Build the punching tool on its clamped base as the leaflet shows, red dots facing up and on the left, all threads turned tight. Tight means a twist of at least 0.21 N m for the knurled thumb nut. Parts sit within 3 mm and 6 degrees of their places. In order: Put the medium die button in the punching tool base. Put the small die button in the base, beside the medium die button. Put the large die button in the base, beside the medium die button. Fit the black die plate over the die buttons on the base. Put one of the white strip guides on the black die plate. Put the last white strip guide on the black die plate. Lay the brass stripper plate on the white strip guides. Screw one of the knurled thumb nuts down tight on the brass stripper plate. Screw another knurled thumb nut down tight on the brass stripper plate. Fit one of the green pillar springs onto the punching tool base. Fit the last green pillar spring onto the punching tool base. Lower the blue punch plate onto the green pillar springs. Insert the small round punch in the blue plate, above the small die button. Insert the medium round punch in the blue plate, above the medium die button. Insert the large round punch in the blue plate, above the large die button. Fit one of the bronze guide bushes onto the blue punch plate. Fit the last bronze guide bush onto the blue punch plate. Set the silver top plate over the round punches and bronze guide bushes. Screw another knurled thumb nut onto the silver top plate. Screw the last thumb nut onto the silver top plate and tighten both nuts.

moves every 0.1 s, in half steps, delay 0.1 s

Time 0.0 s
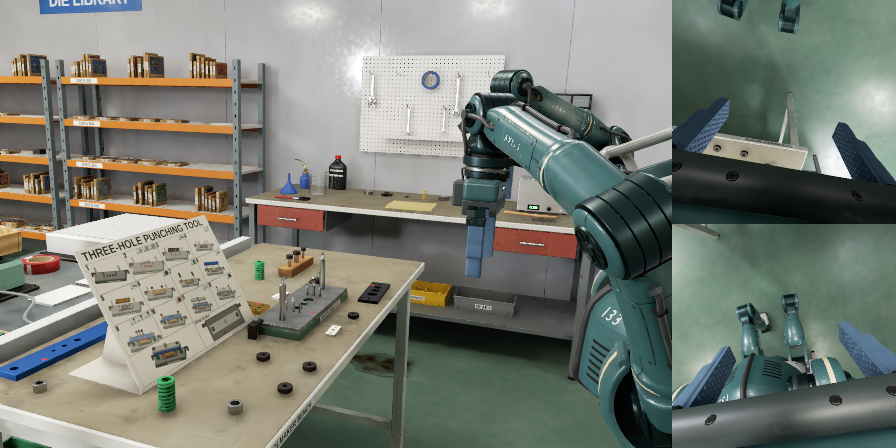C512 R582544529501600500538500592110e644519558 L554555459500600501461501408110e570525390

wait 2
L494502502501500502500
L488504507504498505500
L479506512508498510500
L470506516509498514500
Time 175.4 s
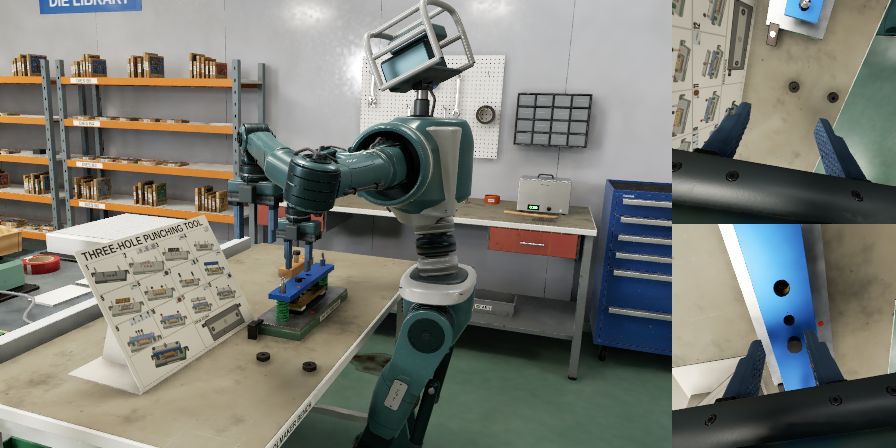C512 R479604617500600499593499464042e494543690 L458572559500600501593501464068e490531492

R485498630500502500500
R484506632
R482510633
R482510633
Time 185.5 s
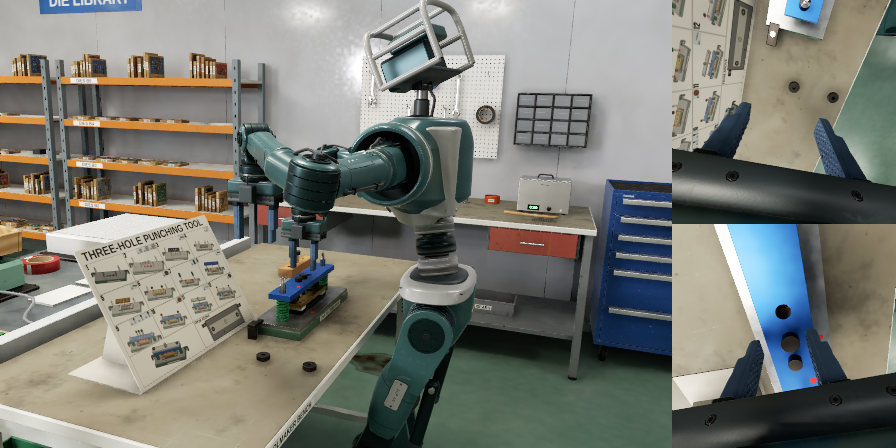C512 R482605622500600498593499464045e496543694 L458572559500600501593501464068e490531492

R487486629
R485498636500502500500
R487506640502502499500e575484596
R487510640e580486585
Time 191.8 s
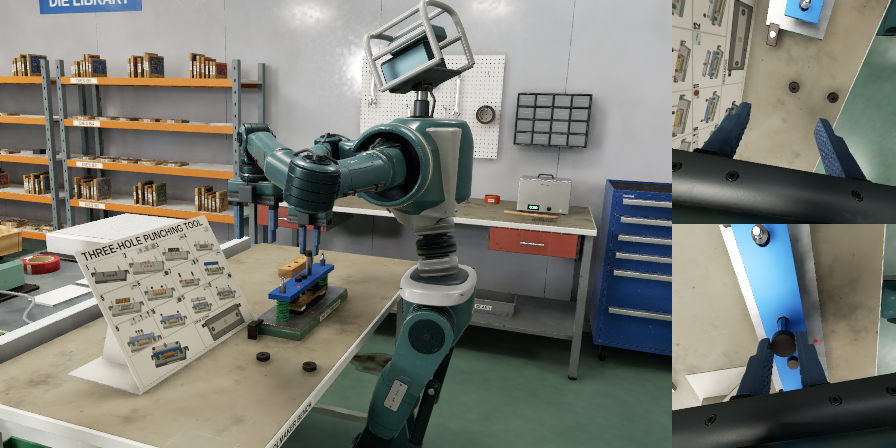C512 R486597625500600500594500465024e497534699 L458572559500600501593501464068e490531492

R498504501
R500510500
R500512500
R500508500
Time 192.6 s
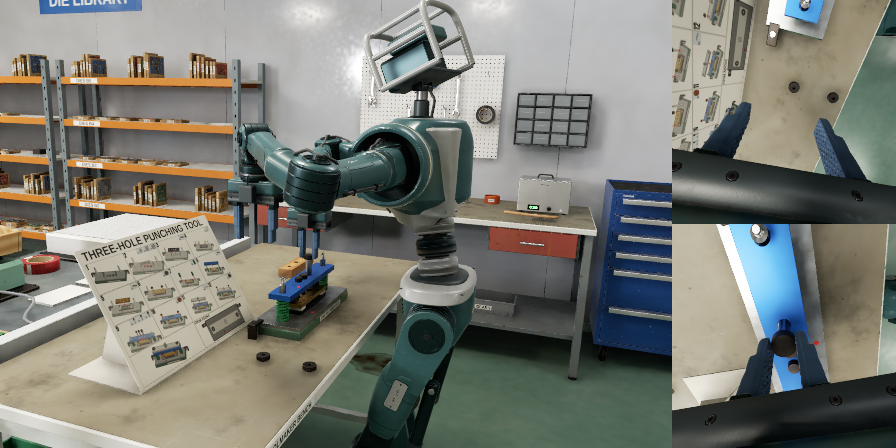C512 R485600625500600498594499465024e497536699 L458572559500600501593501464068e490531492

R500516500
R500532500
R500542500
R500542500
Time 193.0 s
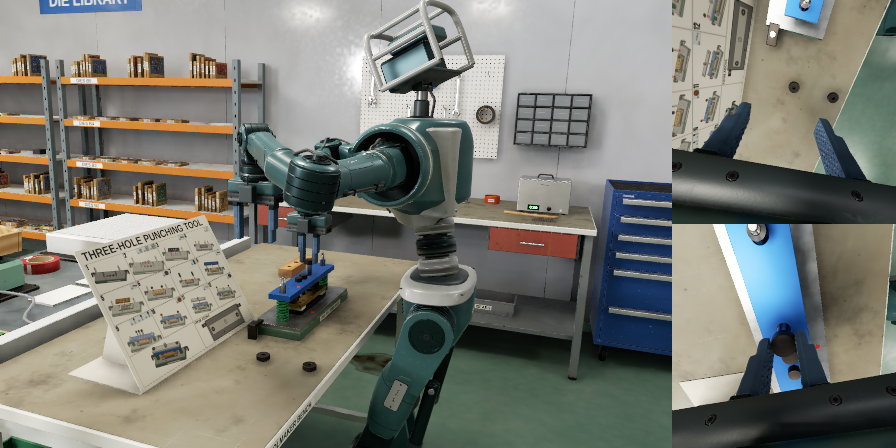C512 R485604625500600498594499465024e497538699 L458572559500600501593501464068e490531492

R500536500
R500526500
R500514500
hold
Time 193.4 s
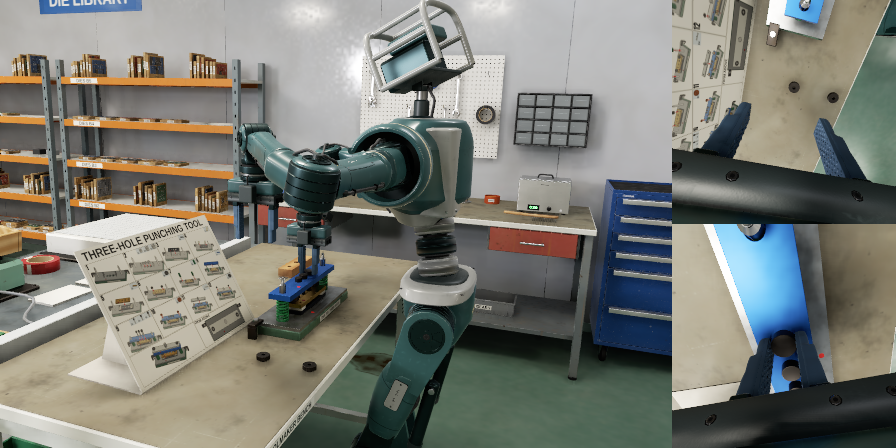C512 R485611625500600498593499465024e497542699 L458572559500600501593501464068e490531492

hold
R501504502500500500511 L493506522500494500481
L486510548500490500500
L476516578502484499500e423516557
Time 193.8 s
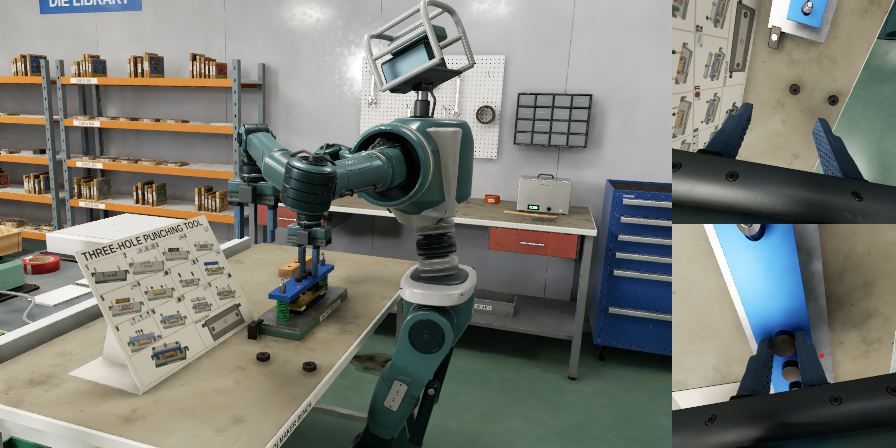C512 R486611625500600498593499465029e497542699 L457572562500600501594501466060e488532493

R500496500 L469520599502480499500
R500476500 L468522613503478501500
R502454506 L466524620503476501500
R509438529 L465524621504476500500
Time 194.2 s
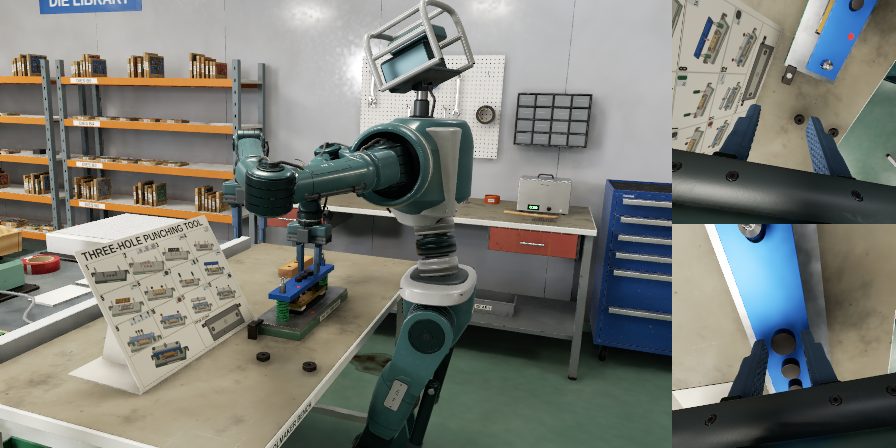C512 R485608625500600498594499465035e497541699 L451576583500600502598500480049e471536507

R519436555 L465524621504476500500
R530438585 L465524622504476500500
R536446606 L463524623504474500500
R540456617 L463524623505474502500
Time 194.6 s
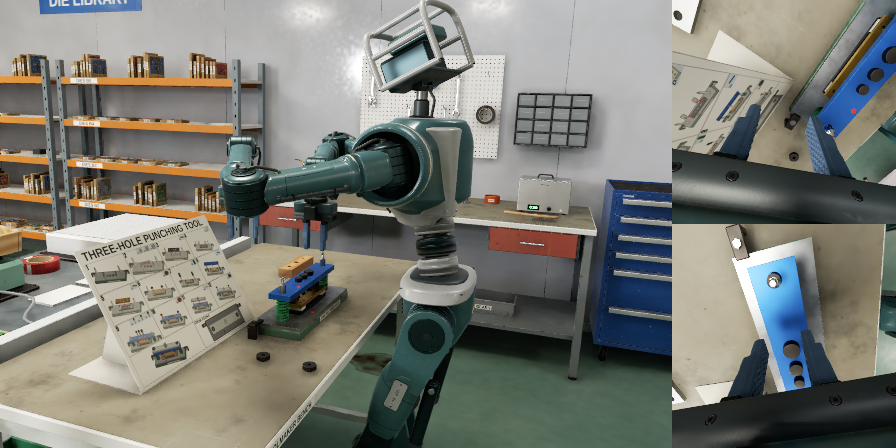C512 R490595639500600498594500465035e503533710 L443582608501600504600499498049e457541530

R542462621 L465526621503476503500
R543464623 L465528621503476503500
R543466623e631474581 L465532621505476502500
R543466623502500499500e642480568 L464538619504476500500
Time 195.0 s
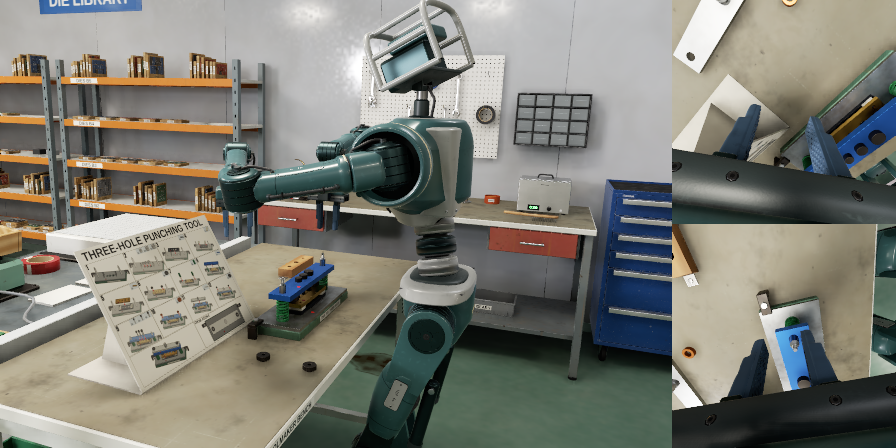C512 R499587664500600498594500465035e524528732 L436587633499600506599500516049e452544554

R542466621e646492551 L464544614504476500500
R543464623e651500537 L465554612503478503500
R544466622e649504520 L468566602503480503500
R543466618e632506503 L474576578503484503500
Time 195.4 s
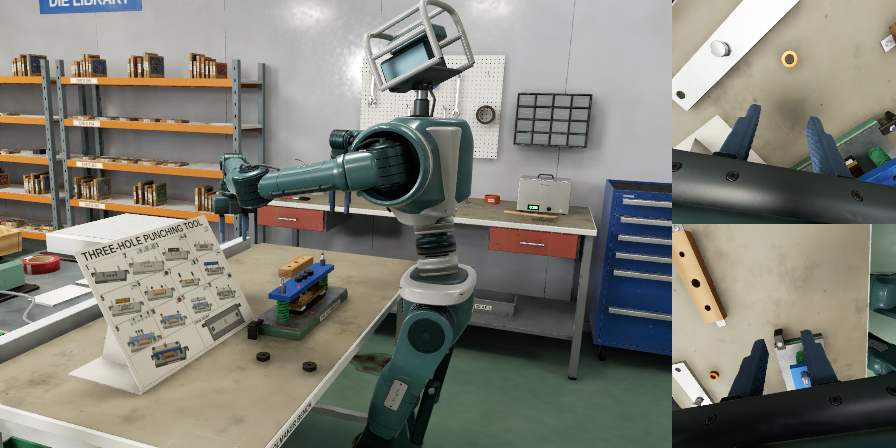C512 R507580689499600498594500465035e556526744 L429597657498600508595499532049e455546579

R538468612 L482588554503488503500
R530476589504500499500 L489598528
R523482566 L493608509
R511490534 L496592500
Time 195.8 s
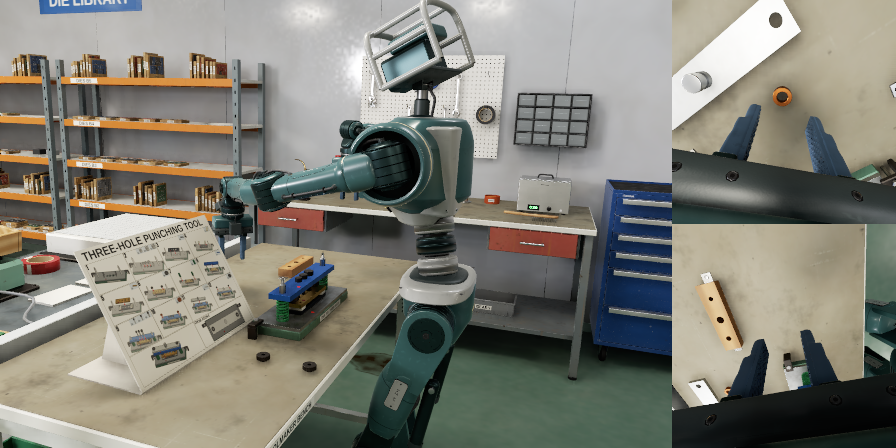C512 R515574710500600499594500465035e580528744 L426616667497600508592500538049e463551596

L497570497
L499538498
hold
hold
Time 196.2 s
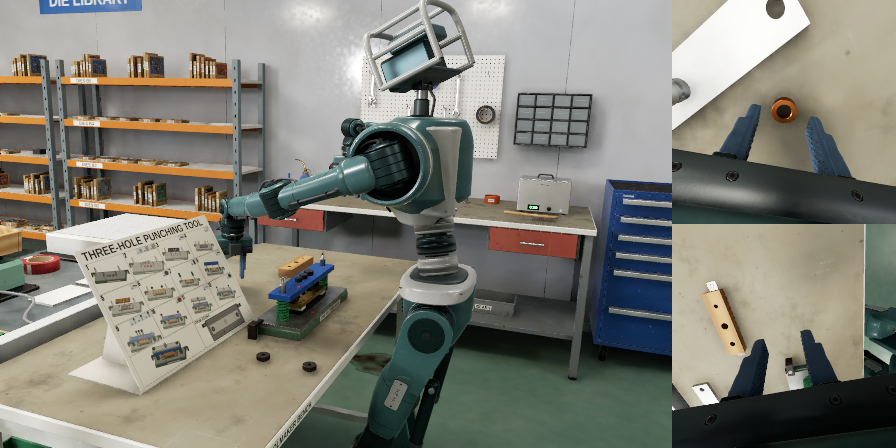C512 R516573713500600500594500465035e583528743 L426628667496600509592500538049e468557600

hold
L497518499502500499500
L499534498
L500538500502500499500
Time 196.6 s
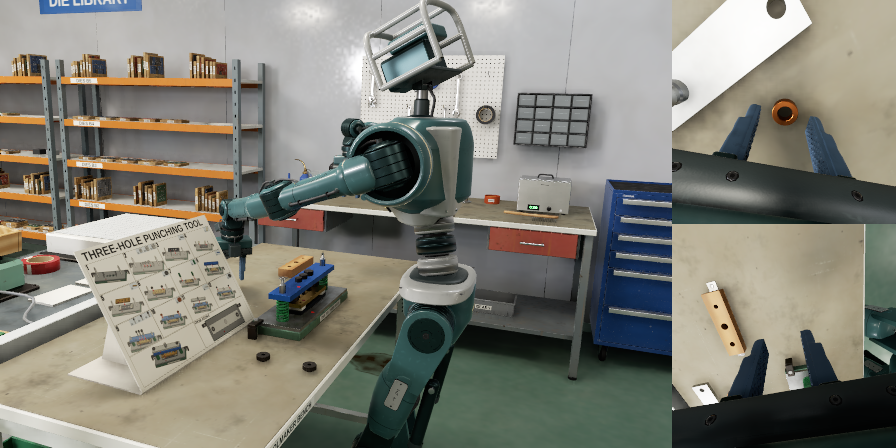C512 R516573712500600500594500465035e583528743 L426631667497599510592500538049e468557601

R501500502 L498528501
L500516500
hold
hold
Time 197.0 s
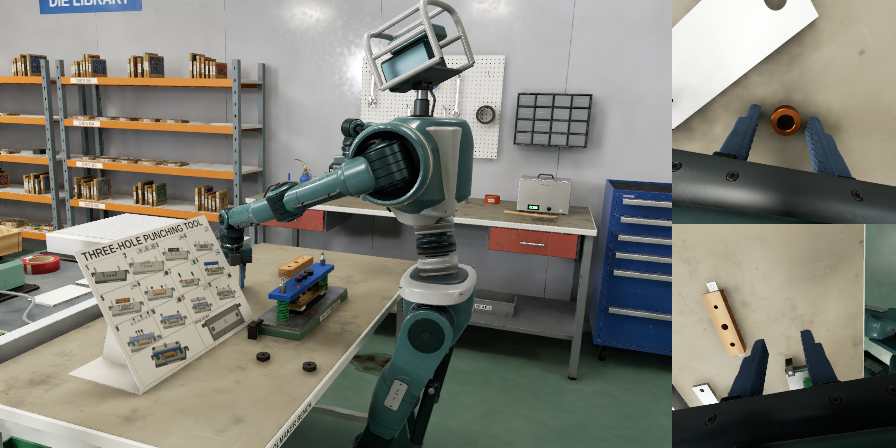C512 R516573713500600500594500465035e584528743 L426636667497599510592499538049e471559604

hold
L500500500500500500460
L500500500500500500460
L500500500500500500460
L500500500500500500460
hold
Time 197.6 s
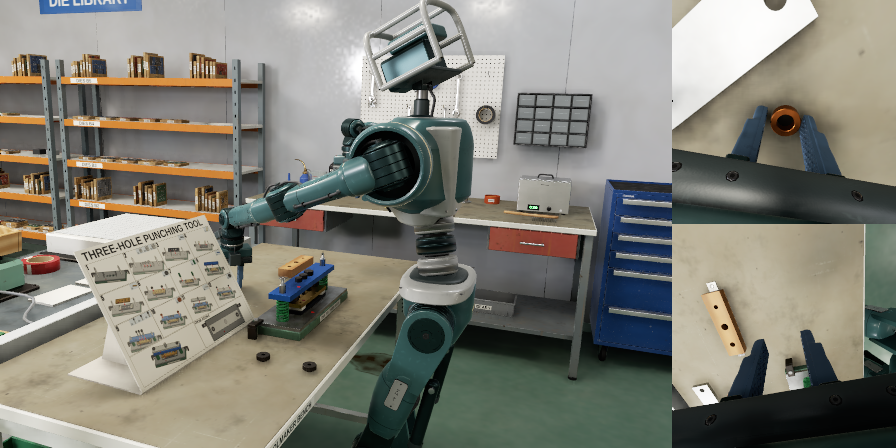C512 R516573713500600500594500465035e584528743 L426636667497599510592499538031e471559604

hold
L500492500
L500478500
L502458495500502500500
